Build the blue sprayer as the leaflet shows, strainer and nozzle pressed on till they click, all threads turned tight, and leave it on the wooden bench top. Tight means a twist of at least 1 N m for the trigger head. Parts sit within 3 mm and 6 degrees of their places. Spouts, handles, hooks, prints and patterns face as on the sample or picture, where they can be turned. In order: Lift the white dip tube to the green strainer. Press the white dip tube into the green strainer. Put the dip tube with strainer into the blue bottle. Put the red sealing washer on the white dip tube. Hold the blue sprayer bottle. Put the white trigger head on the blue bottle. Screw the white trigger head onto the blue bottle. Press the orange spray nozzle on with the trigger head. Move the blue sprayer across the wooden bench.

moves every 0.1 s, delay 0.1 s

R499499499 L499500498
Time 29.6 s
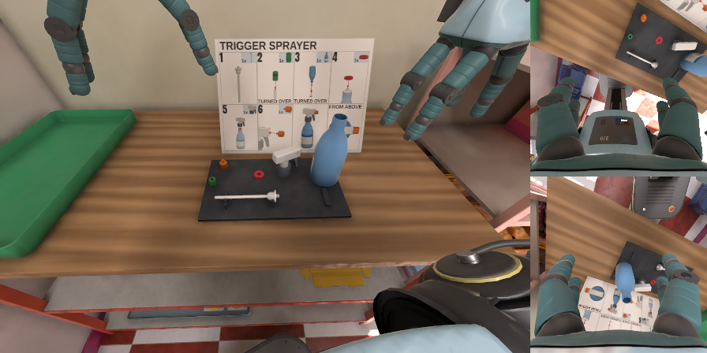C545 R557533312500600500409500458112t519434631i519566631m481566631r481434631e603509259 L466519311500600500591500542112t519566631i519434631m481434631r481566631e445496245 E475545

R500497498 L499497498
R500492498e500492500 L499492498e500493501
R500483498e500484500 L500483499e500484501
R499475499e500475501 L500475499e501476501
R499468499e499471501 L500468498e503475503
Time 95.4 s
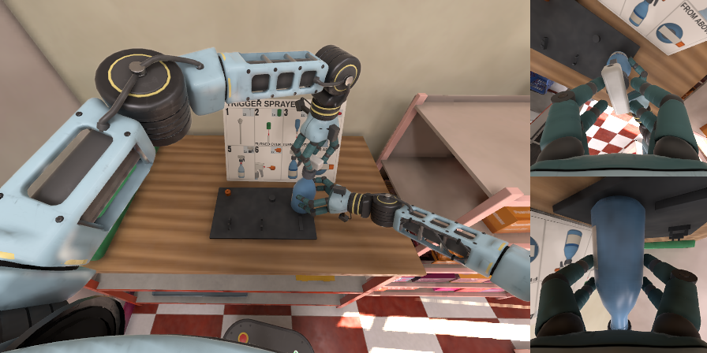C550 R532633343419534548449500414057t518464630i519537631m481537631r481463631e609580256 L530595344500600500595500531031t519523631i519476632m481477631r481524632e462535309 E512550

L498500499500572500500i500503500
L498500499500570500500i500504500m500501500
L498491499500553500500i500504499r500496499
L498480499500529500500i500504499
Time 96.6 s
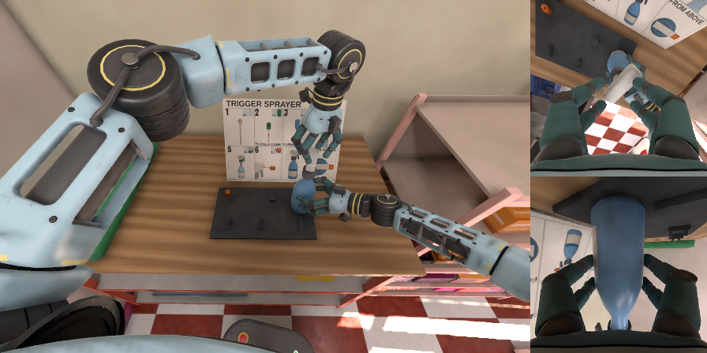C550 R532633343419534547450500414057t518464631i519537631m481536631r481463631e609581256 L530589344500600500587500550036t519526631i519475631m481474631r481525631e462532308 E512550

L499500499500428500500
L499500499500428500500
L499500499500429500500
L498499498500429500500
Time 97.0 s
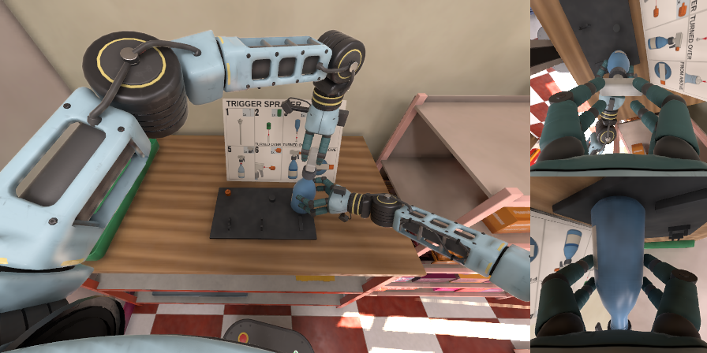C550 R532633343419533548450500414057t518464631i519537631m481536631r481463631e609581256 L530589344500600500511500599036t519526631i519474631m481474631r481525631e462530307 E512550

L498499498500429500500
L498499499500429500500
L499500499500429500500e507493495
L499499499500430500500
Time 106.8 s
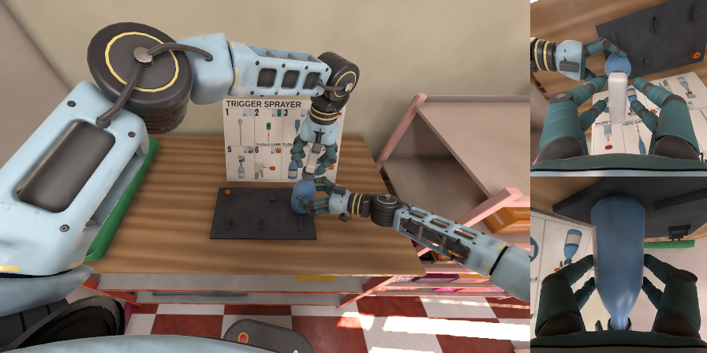C550 R532633343419533548450500414056t518464631i519537631m481536631r481463631e609581256 L530597344500600500404500527036t519526631i519474631m481474631r481526631e464528305 E512550

hold
Lt500495500i500505500r500495500
Lt500495500i500505500m500506500r500495500
Lt500495500i500505500m500506500r500495500
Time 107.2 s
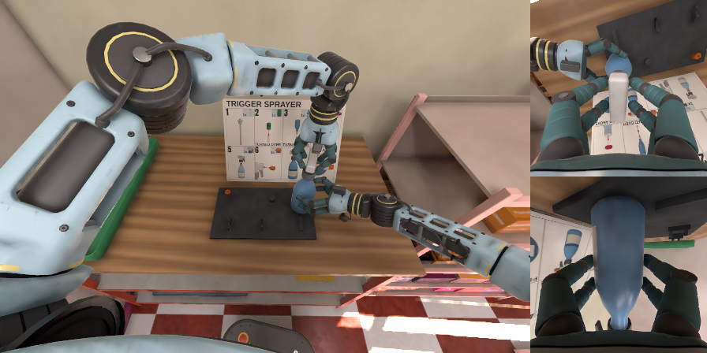C550 R532633343419534548450500414056t518464631i519537631m481536631r481463631e609581256 L530597344500600500404500527026t519521631i519479631m481480631r481521631e464528305 E512550

Lt500495500i500505500m500506500r500495500
Lt499500500i500502500m500500499r500495500
L498500499t500487495i500518493m500520492r500481493
Lt500475487i500535479m500537478r500465479
Lt500467480i500546465m500547464r500455465
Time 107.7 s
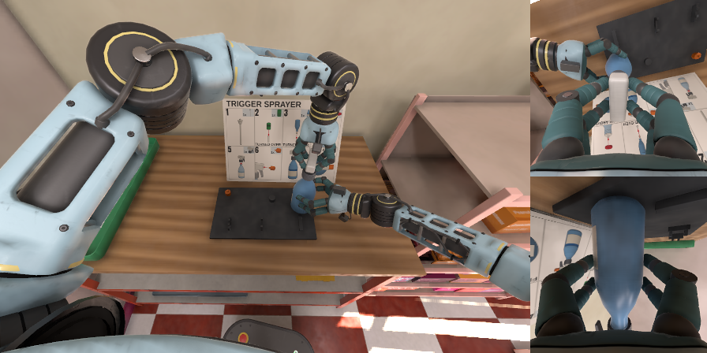C550 R532633343419534547450500414056t518464631i519537631m481536631r481463631e609581256 L530597344500600500404500527018t519517631i519483631m481482631r481516631e464528306 E512550

Lt500469481i500545466r500456466
Lm500546465r500457467
Lt500470482
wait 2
L498499499500522501500
L498499499500543501500
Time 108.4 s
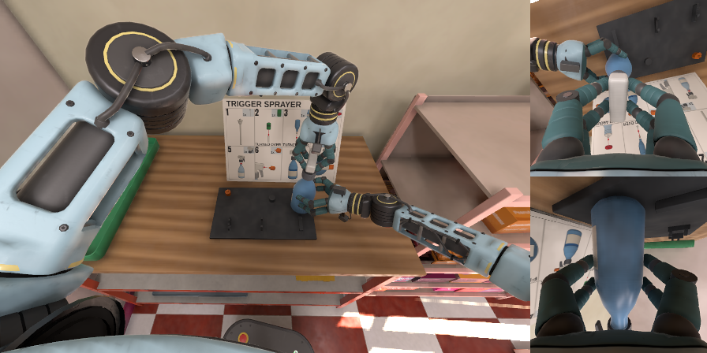C550 R532633343419533547450500414056t518464631i519537631m481536631r481463631e609581256 L530597344500600500405500532017t519516630i519483631m481483631r481516631e464528306 E512550

L498499499500559500500
L498499499500565500500
L498500499500567500500
L499499499500567500500
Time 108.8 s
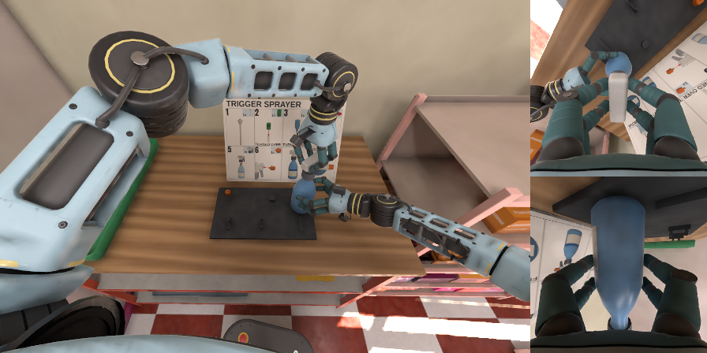C550 R532633343419534548449500414056t518464631i519537631m481536631r481463631e609581256 L530598344500600500450500586017t519516630i519483631m481483631r481516631e463531307 E512550

L499499499500567500500
Rt501532492i499451478m499450476r499549479 L498499499500567500500
Ri499451478m499450476r499549479 L498500499501567500500
Ri499451478m499450476r499549479 L498499499501567500500
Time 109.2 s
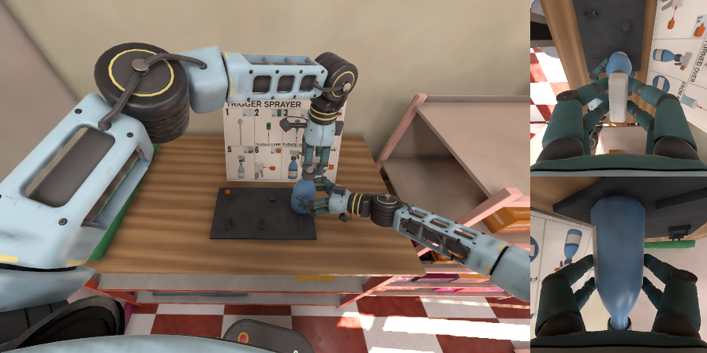C550 R532633343419534548449500414056t519464631i519537631m481536631r481463631e609581256 L530598344500600500525500597017t519516630i519483631m481483631r481516631e462534308 E512550

Ri499451478m499450476r499549479 L498499498501567500500e501504501
Ri499451478m499450476r499549479 L498499499501567500500
Ri499451478m499450476r499549479 L499500499500567500500
Ri499451478m499450476r499549479 L499500499500567500500
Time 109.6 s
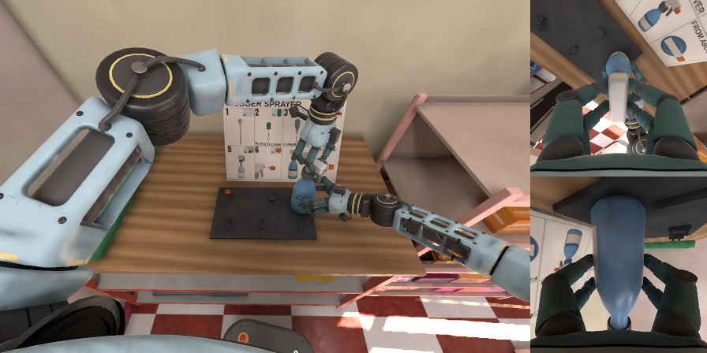C550 R532633343419534548449500414056t519464631i519537631m481536631r481463631e609580256 L530597344500600500586500552017t519516630i519483631m481483631r481516631e462535309 E512550

Ri499451478m499450476r499549479 L498501499501567500500
Ri499451478m499450476r499549479 L498502499501567500500
Ri499451478m499450476r499549479 L498503499501567500500
Ri499451478m499451476r499549479 L498504499500567500500
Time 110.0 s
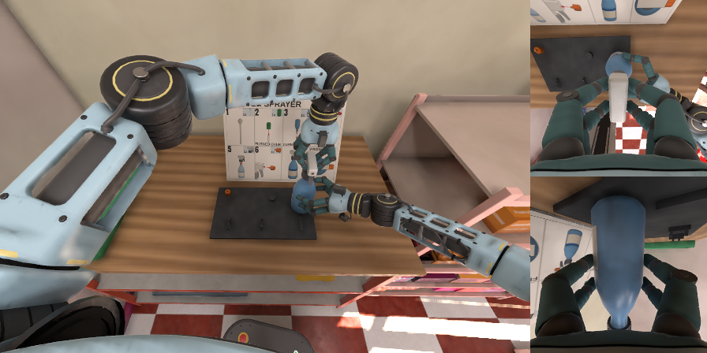C550 R532633343419534548449500414056t519464631i519537631m481536631r481463631e609580256 L530598344500600500597500476017t519516630i519483631m481483631r481516631e461537309 E512550

Ri499451478m499451476r499550479 L498505500500567500500
Ri499451478m499451476r499550479 L498505500500564500500
L498505500500551500500t500471483r500456466
L498505500500537500500
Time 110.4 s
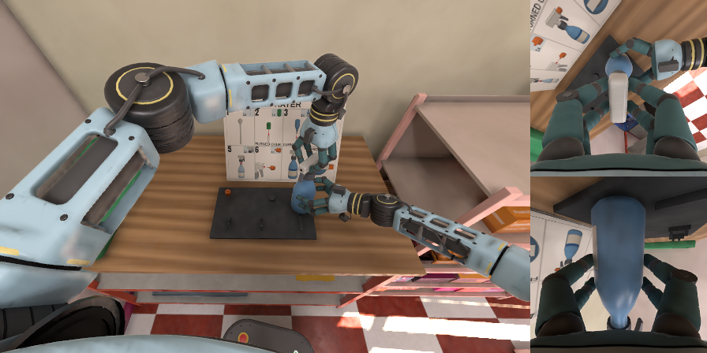C550 R532633343419534548449500414057t519464631i519537631m481536631r481463631e609581256 L530598344500600500562501422017t519516630i519483631m481483631r481516631e461539310 E512550

L498505500500526500500
L498504500499521500500
L498504500499519500500
L499504500500519500500
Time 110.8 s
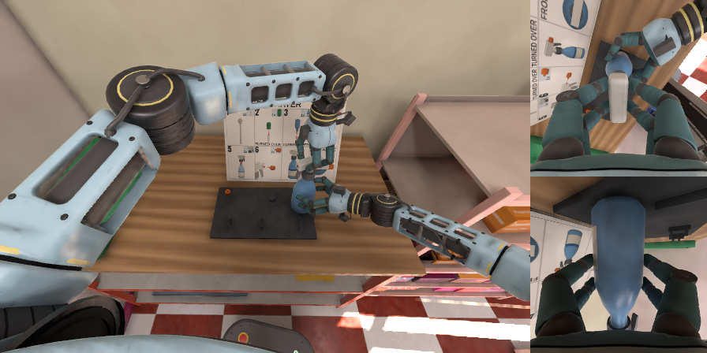C550 R532633343419534548449500414056t519464631i519537631m481536631r481463631e609581256 L530598344500600500532500405017t519516630i519483631m481483631r481516631e461540310 E512550

L499504499500519500500
L498504499500520500500
L498504499500519500500
L498504500500519500500e501501500
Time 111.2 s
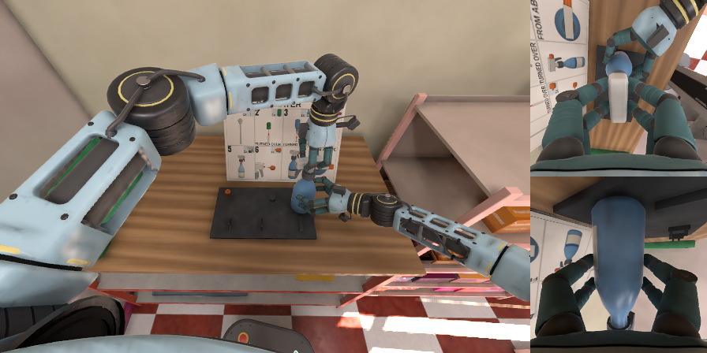C550 R532633343419534548449500414056t519464631i519537631m481536631r481463631e609581256 L530598344499600501511501401017t519515630i519483631m481484631r481517631e461540310 E512550

L499504499500520500500t499472484m500544466r500455465e502501500
L499504499499520500500t499472485m500543468e501500499
L499504499499515500500e499502499
hold
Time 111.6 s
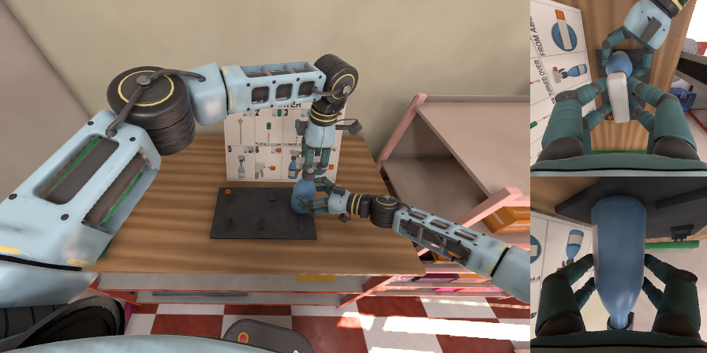C550 R532633343421534551446500416057t520465631i519537631m481537631r481463631e609581256 L530598344500600500494500400017t520514629i519481631m481487630r481520631e461540310 E512550

L498504498500507500500i500546465m500540469
hold
hold
Rt499531492i500449476r500550478
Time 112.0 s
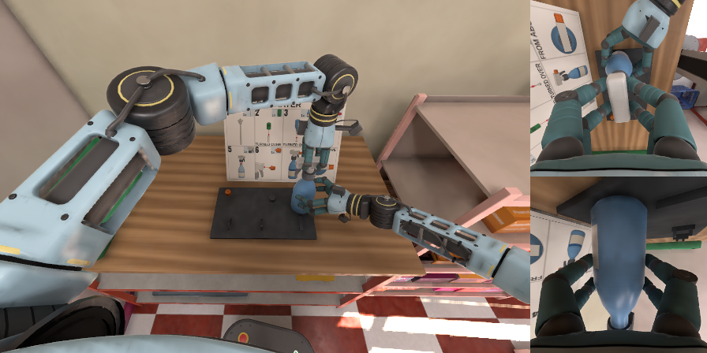C550 R532633343421535551445500416058t520464631i519539631m481538631r481462631e610580256 L530598344500600501493501400017t520514629i519481631m481487630r481520631e461540310 E512550

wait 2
Rt499517498i500471494m500471493r500528494 L498503499500497500500
Rt500501500i500499500m500499500r500501500 L498501499500489500500
Rt500498500i500502500m500502500r500498500 L498500499500483500500
Rt500497500i500504500m500503500r500497500 L499499499500482500500
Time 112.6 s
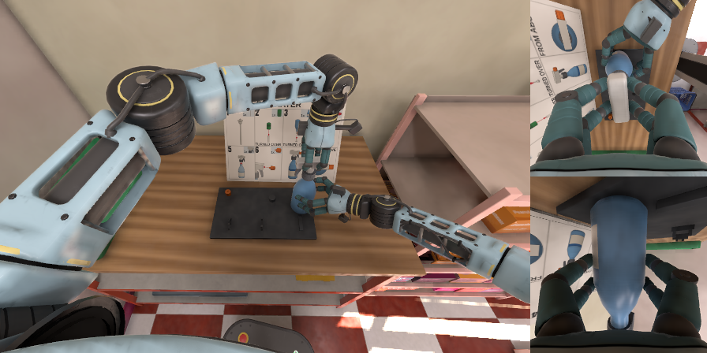C550 R532633343421534550447500415062t520462630i519540631m481540632r481460631e609580256 L530598344500600501502501400017t519515630i519483630m481485631r481518631e461540310 E512550

Rt500490500i500509500m500509500r500491500 L499498499500486500500i500545465m500543467r500454464
R500499498t499482500i500518499m500517499r500484500
R505495495i500511500m500513499
R514490490t499493500m500507499r500493499 L498497498500500500500
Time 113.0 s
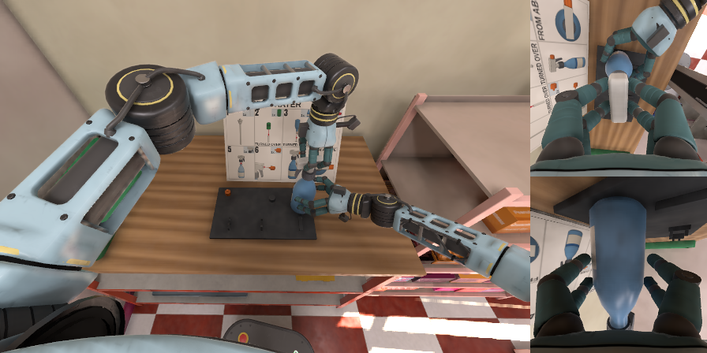C550 R532633343419534548449500414087t520449631i519552631m481551631r481449631e610580255 L530598344500600500516500401017t519516630i519483630m481484631r481517630e461539310 E512550

R527483483500500499500m500501500r500499500 L498490498500505500500
R537476479498500497500 L498479498500509499500
R541467481493499489500 L493465497500510497500
R539460488488499480500 L487456495501505494500
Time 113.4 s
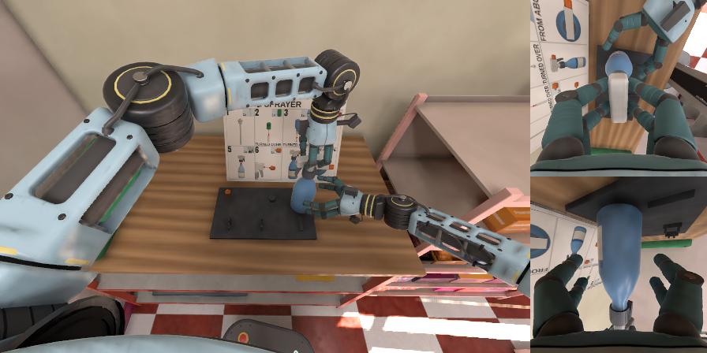C550 R541627337420536547449500414093t519445631i519555631m481555631r481445631e617572249 L530594344500600500511500401017t519516630i519483630m481484631r481517630e460537310 E512550

R532458497483499472500 L477466492502486490500
R527459504481500468500 L469482489503466487500
R523463508482501467500 L465496488505452485500
R521468508484501470500e482446522 L466503486506447485500e441488495
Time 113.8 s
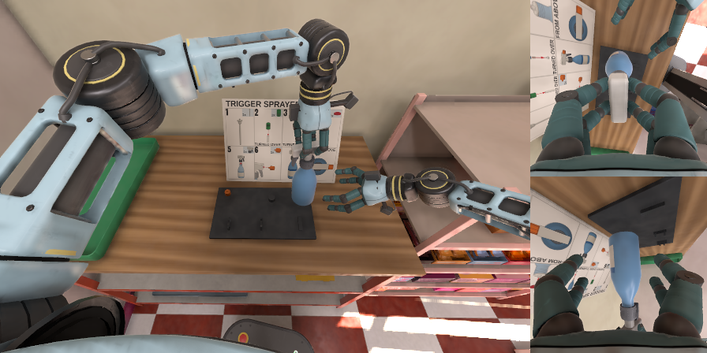C550 R552615336434565537451499413093t519445631i519555631m481554631r481446631e618546253 L523584342511599505529502404017t519516630i519483630m481484631r481517630e442532311 E512550

R517476506487501476500e482464520 L468504485508447487500
R512483504491501483500 L471505485509448489500
R507489502495501490500 L472505486510450491500
R503495501497500495500 L473505487511451492500
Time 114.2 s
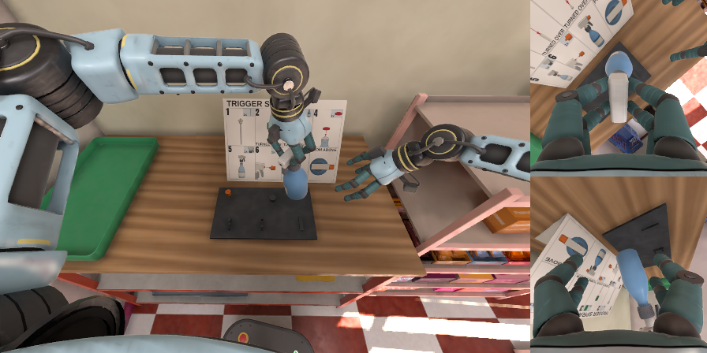C550 R558608338454584527450500414093t519445631i519555631m481554631r481446631e614536257 L513585338517595525579501439017t519516630i519483630m481484631r481517630e428527307 E512550

L474504487512453494500
L475504488513454496500
L476504489513456499500
L477504490513457500500
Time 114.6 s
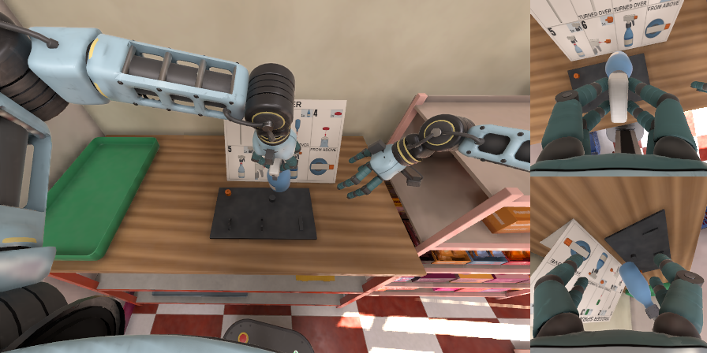C550 R559607338456586525450499414093t519445631i519555631m481554631r481446631e613535258 L504587334505590544599500489017t519516630i519483630m481484631r481517630e427522305 E512550

L478504490512457502500
L478504491512457503500
L477506492512458506500e536494501
L476509495513459508500
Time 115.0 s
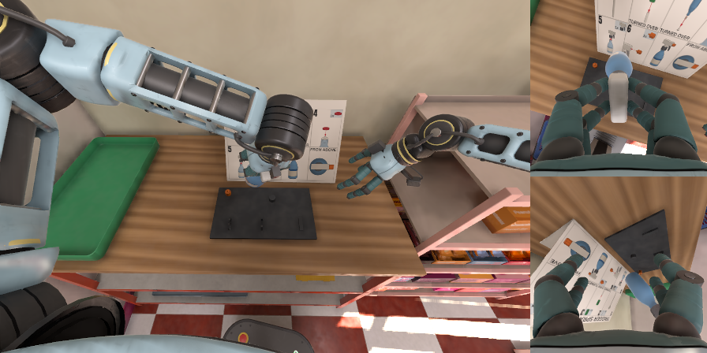C550 R559607338456586525450499414093t519445631i519555631m481554631r481446631e613535258 L496589332479583552592500538017t519516630i519483630m481484631r481517630e436520306 E512550

L474517502516462512500
L471526510519467516500
R499499499 L470536520521475521500
L469544528522484525500
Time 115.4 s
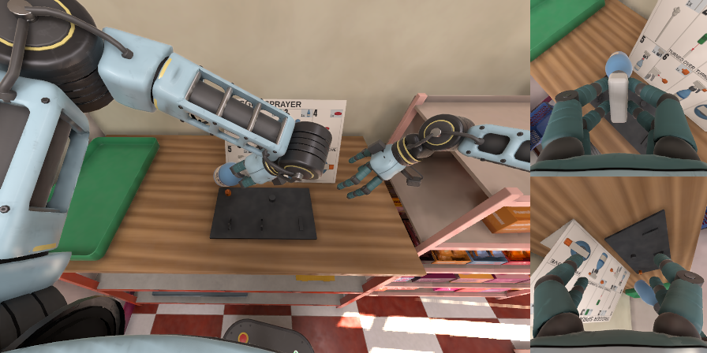C550 R559607338456586525450499414093t519445631i519555631m481554631r481446631e613535258 L486595333446568550568500573017t519516630i519483630m481484631r481517630e450523307 E512550

L469549533521489527500
L470551535521492527500
L470551535520494528500
Re499501502 L471550535519495527500e529581497
